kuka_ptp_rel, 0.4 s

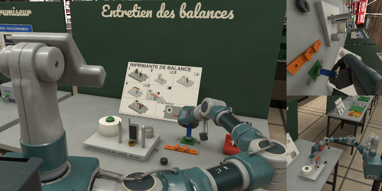R joints 88 62 -85 81 105 -38 -80, 701 -304 77, 69 -18 -70, 26 97 1, 6, tips 16 32 124, 17 61 125, 6 44 69, -10 40 61, -21 40 55. Torso joints 558. Base. Camera -319 -221 572, 94 11 -33, 11 -99 0

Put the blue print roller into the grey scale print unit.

PTP_REL {A1 0.63, A2 -0.09, A3 0.30, A4 -0.18, A5 -0.08, A6 -0.87, A7 0.29}
GRIP(0.0)
SET_middle({middle_x 0.1, middle_y 0.1, middle_z -3.6})
SET_ring({ring_x 0.1, ring_y 0.9, ring_z -3.5})
SET_little({little_x -0.8, little_y 0.6, little_z -3.0})
